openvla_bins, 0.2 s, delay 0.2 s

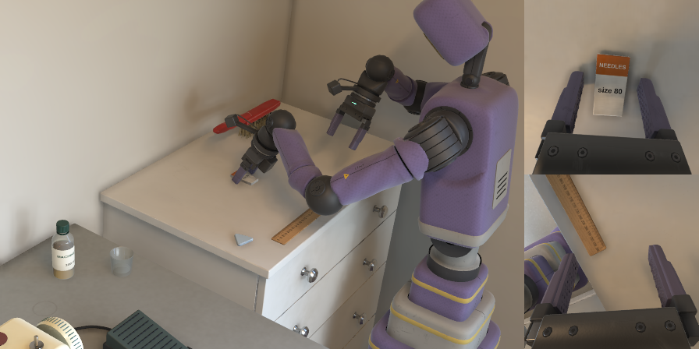R 187 -86 2023, -46 87 17, -60 -45 67, 68. L -40 -2 2042, -46 62 64, 56 -36 75, 52. Camera 1017, 10 -87 -49

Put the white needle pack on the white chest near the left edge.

128 128 128 128 128 128 255 128 128 128 128 128 128 113
